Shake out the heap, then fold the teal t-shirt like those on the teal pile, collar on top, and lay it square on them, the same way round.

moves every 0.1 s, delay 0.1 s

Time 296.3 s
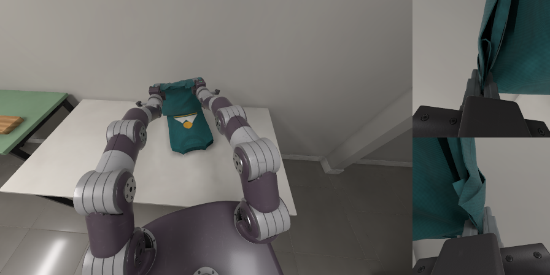C552 R486620454466507594498400506011e524588337 L436620439489507599501600493009e447585318

R500505528501500500500 L499505525
R500504524 L500504521501500500500
R500503519 L500503517
R500502514 L500502514
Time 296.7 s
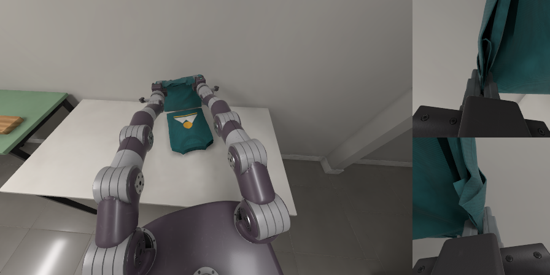C552 R486623466466506594498400506011e523602345 L436623450489506599501600494009e447598325

R500500509501501500500 L500501508
R501499504 L500500503
L500498500
hold
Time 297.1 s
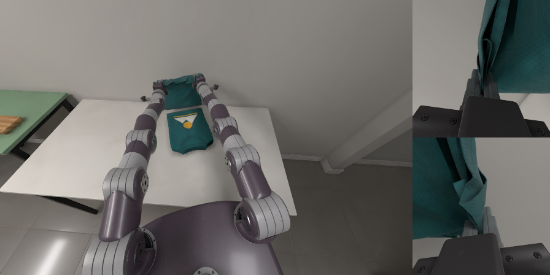C552 R486624471467506594498400505011e523612349 L436624454489506599501600494009e447607328

hold
R500499496
hold
hold
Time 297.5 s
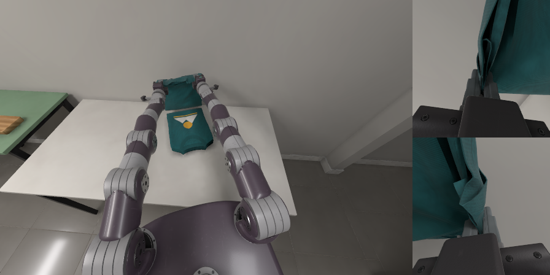C552 R486624471467505594498400505011e523613349 L436624455489506599501600494009e447608328

hold
L499498495
hold
hold
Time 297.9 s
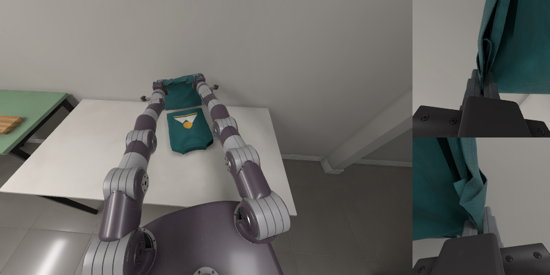C552 R486624471467505594498400505011e523613349 L436624454489506599501600494009e447607328

hold
hold
hold
hold
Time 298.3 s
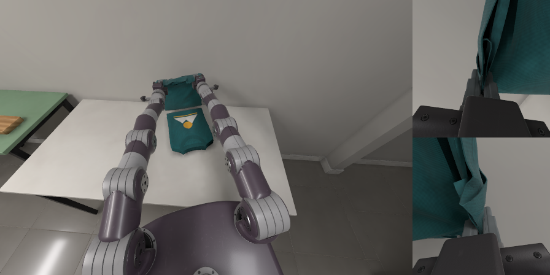C552 R486624471467505594498400505011e523613349 L436624454489506599501600494009e447607328

hold
hold
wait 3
R501503495 L501503496
R503508492 L502508494501500501500
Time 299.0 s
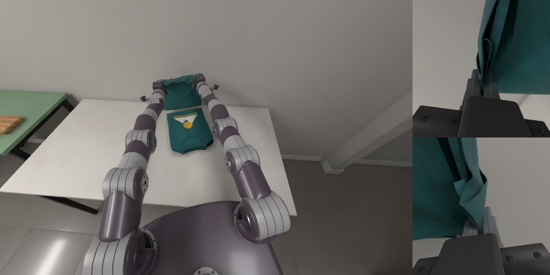C552 R486624471467505594498400505011e523613349 L436624454489506599501600494009e447607328

R505510486 L504511489
R506510481499499500500 L505511483500499500500
R506507477 L506508478
R507506475 L506506475499500500500
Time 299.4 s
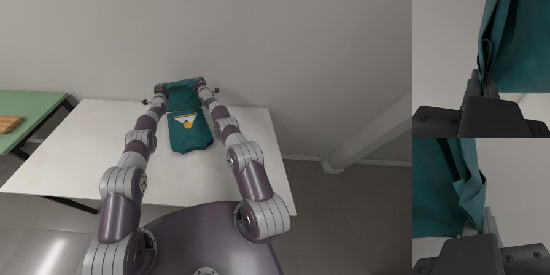C552 R488629467466506594498400505011e524609346 L437629451488505599500600495009e448604326

R507505475498500499500 L506505475498500500500
R506506475 L505506475
R506507476498500499500 L505507476498499500500
R506508476498500499500 L506508477497499500500
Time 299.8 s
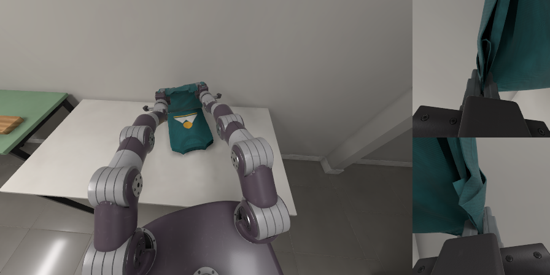C552 R490632457466507594497400507011e526600341 L440632441488506599501600494009e449595322

R506509477497499499500 L506509478497500500500
R505511478497499499500 L505511478497500500500
R505512479497499499500 L505513479497500499500
R505514480497500499500 L505515480497499499500
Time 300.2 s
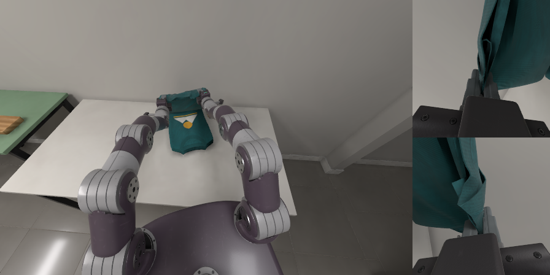C552 R493636448465511593496401510011e527594336 L442636432487510599501599490009e450589318

R505516481497500499500 L504516481497499500500
R505516481497499499500 L504516481497499500500
R505516482497499499500 L505516482497499500500
R505516482497499499500 L505517482497499500500
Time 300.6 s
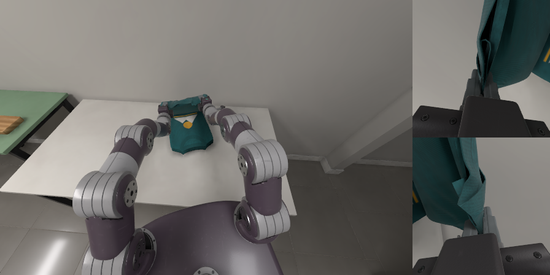C552 R495643440465515592495401514011e528592332 L444643424486514598502599486009e452588316

R504517482498499499500 L504517482497500499500
R504517482498500499500 L504517482497500499500
R504518482497500499500 L504518482497499500500
R504517483497499499500 L504517483498499500500
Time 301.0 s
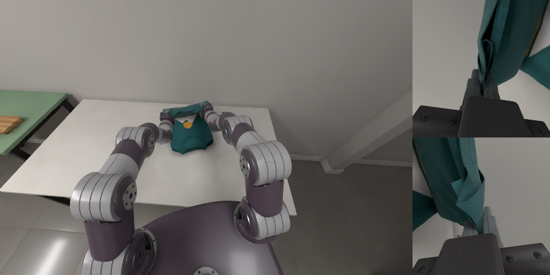C552 R497650433464519591493402518011e529592330 L446651417486519597503598481009e453588314

R505517483498499499500 L504518483497499500500
R505518483498499499500 L504517483497500500500
R504518483498500499500 L504518483497500499500
R504517483498500499500 L504518484498499499500
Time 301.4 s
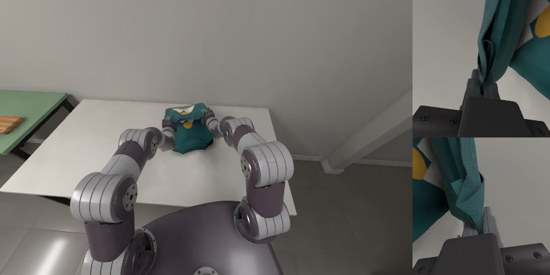C552 R499658426463523590492403521011e530593329 L448659410485522596503597478009e455590314

R504517483498499499500 L504520483498499500500
R504518484498499499500 L504519484
R504518485 L504518485499500500500
R504519485 L503518485499499500500
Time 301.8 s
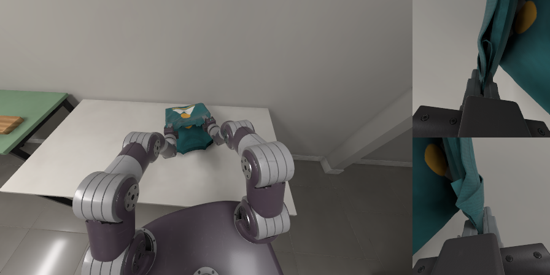C552 R500666420463526589490403524011e531595328 L450667404484525596504597476009e456593313

R503515488 L502515488
R502511491 L502510491
R501505495 L501505495
hold
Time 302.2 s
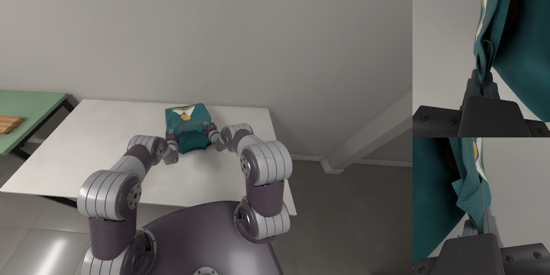C552 R502673415463526589490403524011e531599328 L451673399483525595504597475009e458597313

L500499499
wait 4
L500499500
hold
hold
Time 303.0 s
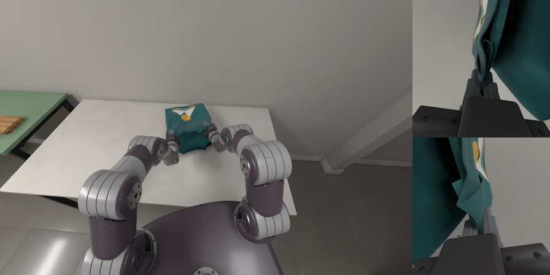C552 R502674415463526589490403524011e531600328 L451674399483525595504597475009e458597314

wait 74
R501500497500499500500 L500500497
R501502495 L500502494
R501505493 L500503492
R501506491501500500500 L500504490501500500500
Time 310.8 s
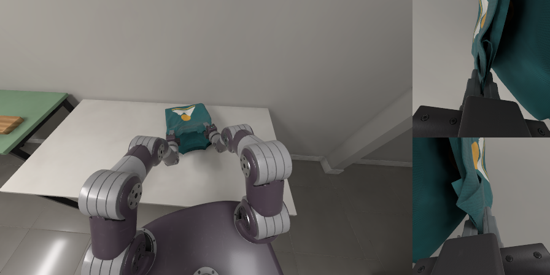C552 R502674414462526589490403524011e531600328 L451675398483526595504597475009e458598313

R501507490e500504501 L500506490e500508496
R501507491e500507499 L501508490e500506497
R500508492501500501500 L501507491
R501508492 L501508491501500499500
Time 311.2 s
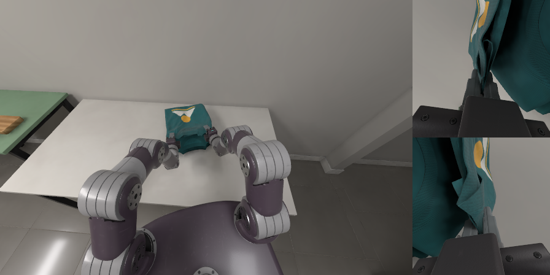C552 R502677411462525589490403523011e531601327 L452677395484525596504597476009e458599312

R501509492 L500509493
R501509493500499500500 L500509494
R501509493 L500509494500499501500
R501509494501500500500 L501510494
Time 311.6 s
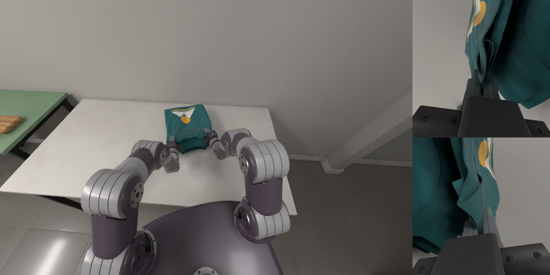C552 R503681408462524589491403522011e531605327 L452680392484524596505597477009e459602313

R501508495501500500500 L501508495501500500500
R500505497 L501505496
R500502498 L500502498
hold
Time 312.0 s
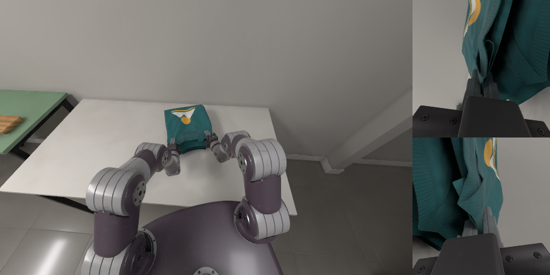C552 R503684406461523589491403521011e531608327 L452684391483522596504597478009e459606313

hold
hold
L500499498
R500499497 L500500496
R501500496501501500500 L500500495500499501500
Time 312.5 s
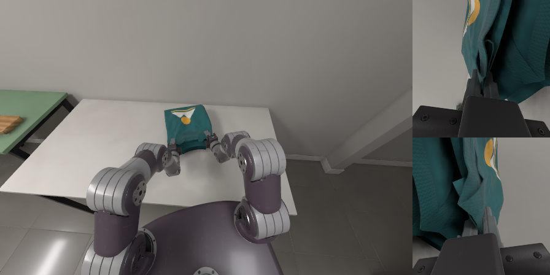C552 R503684406461523589491403521011e531608327 L453684391483523596504597478009e459606313

R501499495 L501500494
R501499494 L501499494
hold
L500499498
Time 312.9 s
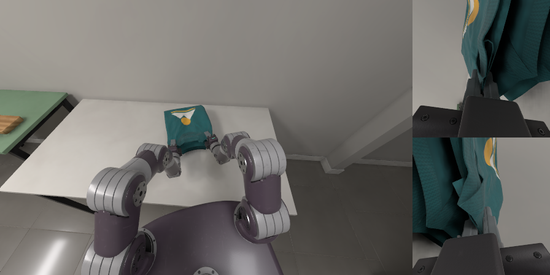C552 R503685404462522590491402520011e531608327 L453685389482522596504597478009e460606312

hold
hold
R500498499499500500512 L499497499500501500513
R500496499499499500520 L499496499500501499521
R500496498 L500495499
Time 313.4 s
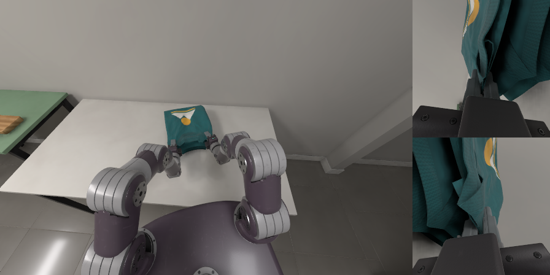C552 R503684405462522590491403521014e531608327 L453684389483522596504597478013e460606312

R500498499 L500498500499500500500
L500497500
R500499498 L500498498
R502500495 L500499494
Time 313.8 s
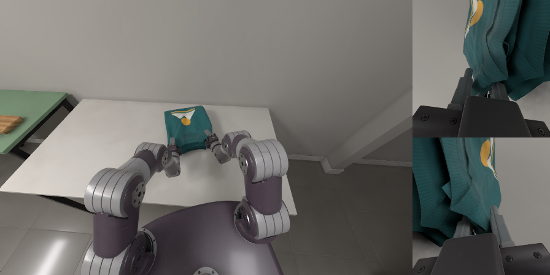C552 R504683405461523589491403521030e531606327 L453683389483523596504597478030e460605312

R504500491499500500503 L501499490499500500503
R506500486498500500503 L501499486
R508500483 L501499483499500500500
R509501482 L500500480
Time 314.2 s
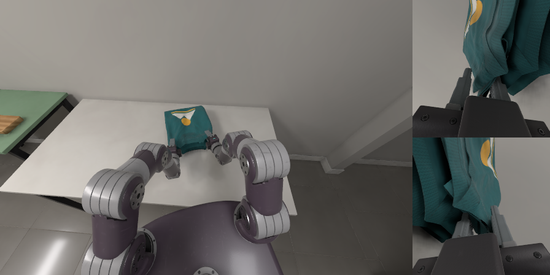C552 R505683402461523589491403521033e532605326 L453683385483524596504597477033e460603311

R510500482 L500500480
R510500481e504494502 L500499479e501499496
R511499480499501499509 L499498477499500500509
R513497478 L499496474
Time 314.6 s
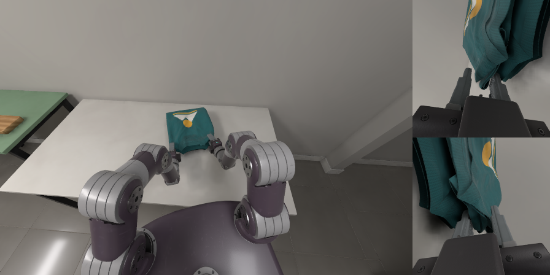C552 R509684395461524589491403522033e534604325 L453684378483524596504597476033e461602309

R516495475498500499522 L498495470498500500517
R520492472496501499500 L495489466497500499500
R522487473496502498516 L491485464496500499515
R522482473496502498500 L487481465496499499500
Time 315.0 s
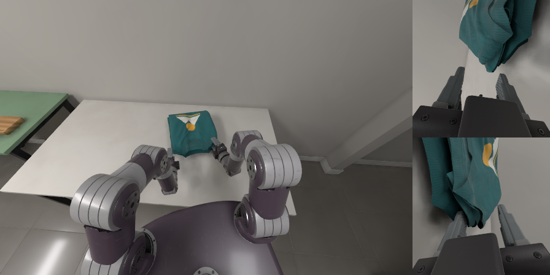C552 R515683385462527589490404525055e538599322 L452683365484528595505596473055e461598306

R521478476496502498510 L485479466496500500510
R519479481496502499500 L486480471497500500500
R514482487498502499500 L489483479498500499500
R508489493499502499500 L494489489e494487488
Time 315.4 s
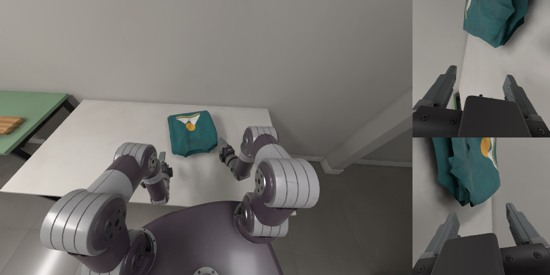C552 R524675375466533588489406531080e544588317 L447675351484533593505594467080e457587300

hold
hold
hold
hold
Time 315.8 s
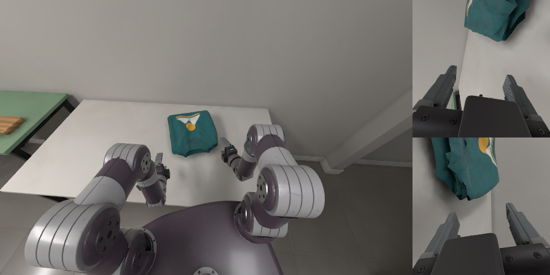C552 R527672374468535588488406533080e545584315 L445672348484534593506594466080e455584297

hold
R499500497500499500493 L504501501500500500493
R498502495500499500478e500503505 L510503502500501500478
R496505493e498505507 L517505504500502500500
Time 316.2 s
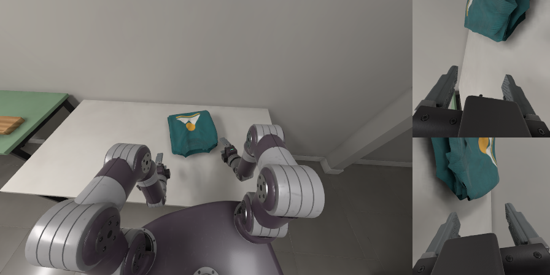C552 R526673373467535588488406532073e545584315 L446673349484534593506594466073e456584297

R495508491500499500484e497508509 L521508506499503500485
R493510491 L522511507499504500500
R493512492500499500483e495512513 L521512507500504500483
R492514494500499500500 L520514507500504500500
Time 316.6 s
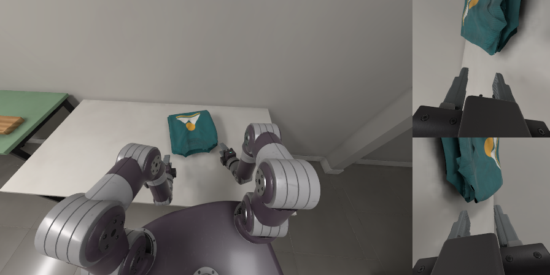C552 R524676370466535587488406533042e544587318 L454676352488535593505594465043e461587298

R491516495500499500484 L519516507499504500483
R490516497500499500500 L517517507499504500500
R490518498499499499500 L515518508499504500500
R490520499 L512520508
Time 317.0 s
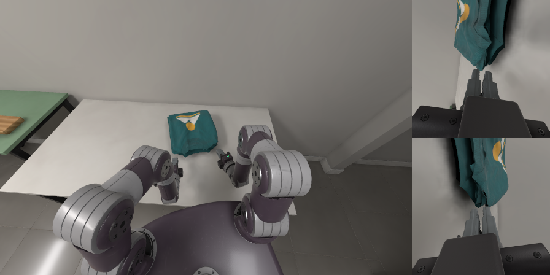C552 R521682369465535587487406533009e541593322 L462682355492536593503593465008e466593300

R490521501499500499492 L510521507499501500492
R492517502 L506518504
R494512501499500500500 L503512502499500500500
R497506500e496506509 L501506501
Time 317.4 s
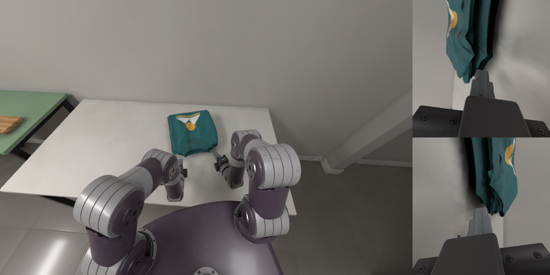C552 R517691369465536586486407534000e536601323 L467691358494537593502593463000e469601302

Re498502508
L500499499
hold
hold
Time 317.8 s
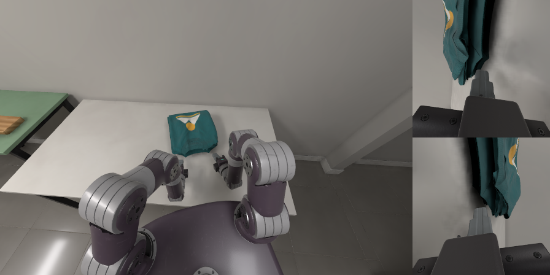C552 R516693370465537586486407534000e536603325 L467693359494537593502593463000e470603303

R499499500 L500499501
R499500502 L499499502
R499500503 L499500504
R499499504 L499500504
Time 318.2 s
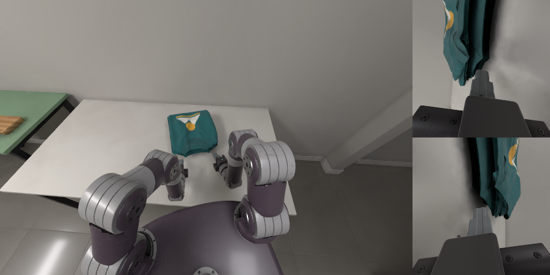C552 R516693370465537586486407534000e535603326 L467693360494537593502593463000e469603303

R498499505 L499499504
R498499505 L498499504499501499500
R498499505500499499500 L498500505
R498499505 L498500504
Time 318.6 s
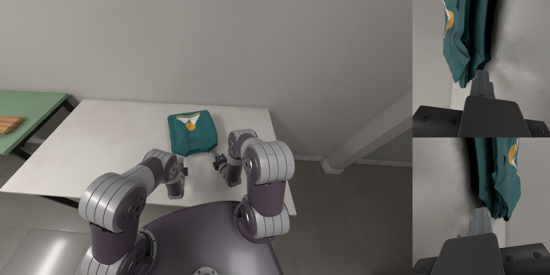C552 R515693372465537586486407534000e535603326 L466693362495538593502593462000e468602304

R498500504500500500500 L499499504
R498500504 L499499504
R498499504 L498499504
R498499505 L497499503
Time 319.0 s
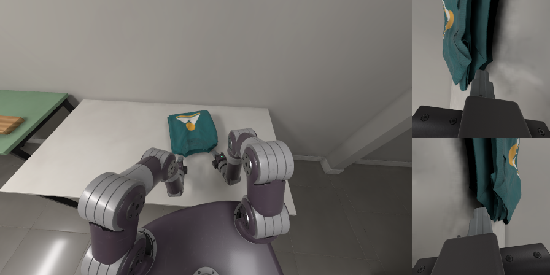C552 R514693375465537586486407534000e535603327 L466693364495538592502592462000e467602305

R497499505 L497499504
R497499505 L497500504
R497499505 L497499503
R497499504 L498499503
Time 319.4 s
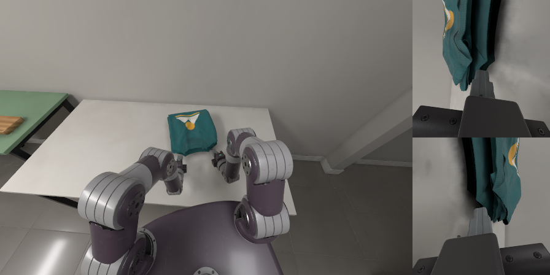C552 R514693377465537586486407534000e534603327 L465693366495538592502592462000e466603306

R497499504 L498499503
R497499505 L497499503
R496499505 L497499504
R496499505 L497499504
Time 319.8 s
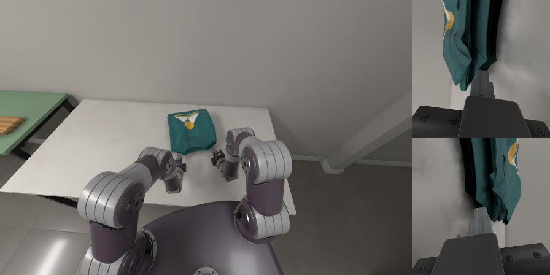C552 R513693379465537586486407535000e533603328 L464693368496538592502592462000e465603306

R497499504 L497500503
R497499504 L498500502
R497499504 L498499502
R497499505 L497499503
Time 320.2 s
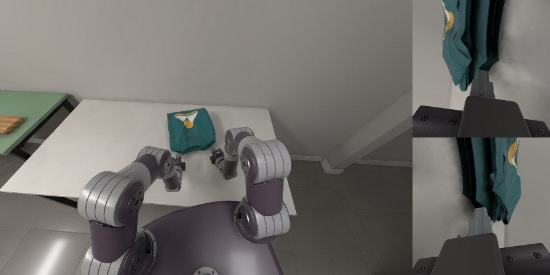C552 R511693381465537586486407534000e532603328 L463693369495538592502593462000e464603307

R497499505 L497499503
R497499505 L497499503
R497499505 L498499503
R496499504 L498499503
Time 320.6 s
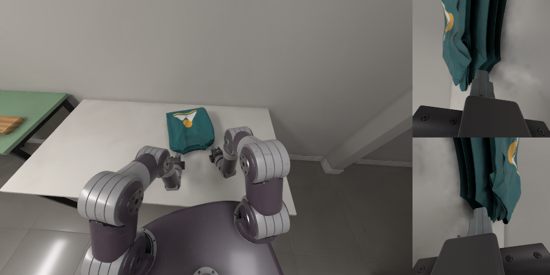C552 R510693384465537586486407535000e532603328 L462693371495538592502592462000e463603308

R496499504 L497499503
R497500504 L497499502
R498500503 L498499502
hold
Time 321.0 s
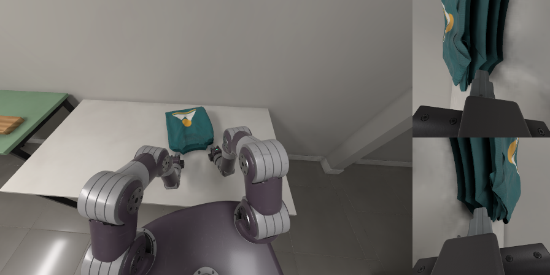C552 R509693385465537586486407534000e531603329 L461693372495538592502592462000e461603308

R499499501
hold
hold
hold
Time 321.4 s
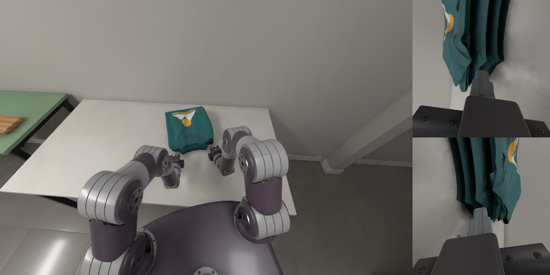C552 R509693386465537586486407535000e531603329 L461693373495538592502592462000e461603308

R500499494 L501499494
R502499489 L503499489
R505498482 L505498482501499501500
R507496479500501500511 L504497477501499501511
R510492480 L499493476501499500500
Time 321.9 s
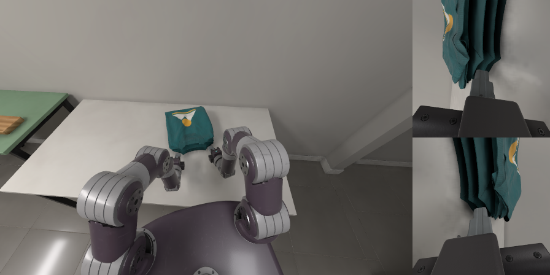C552 R510693382465537586486407535000e531603328 L462693369495538592502593462000e463603307

R511488483501501500511 L494488479501498500509
R512485487501502500500 L491485482501497500500
R512482490501502500509 L489483485501498500509
R512481492 L488481487501498500500
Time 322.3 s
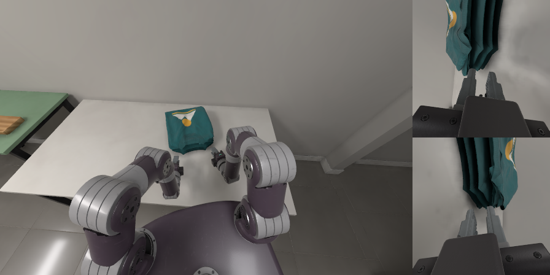C552 R514689375466537587486407535020e534599326 L460689360492537593503593463020e464599304

R512481493501501500515 L487480487501498500515
R513481495 L487481487501498500500
R513482497501502501515 L486482487501498500515
R513482497 L485483488
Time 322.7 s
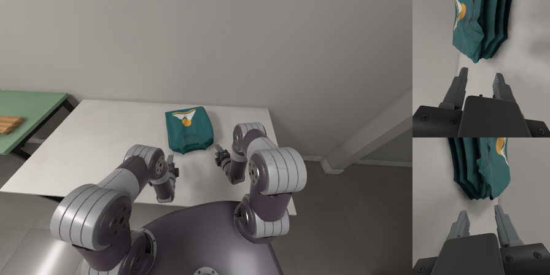C552 R520681372468536587487407534044e538591323 L455681354490536593504593464044e461591301

R513483497501501500514 L484484488501499500514
R513483498501501500500 L483483488501498500500
R512483498501501500514 L483483489501498501514
R512483498 L482484491
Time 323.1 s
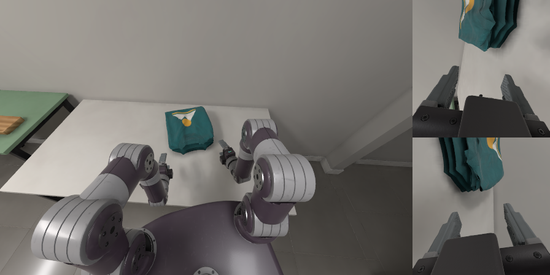C552 R525674372469535588488406533073e543585321 L448674349488535593505594465073e456585298

R511484498501501500507 L482485492501499500507
R509487498 L485487493
R506491498500501500500 L489490495501499500500
R503495499 L494494497
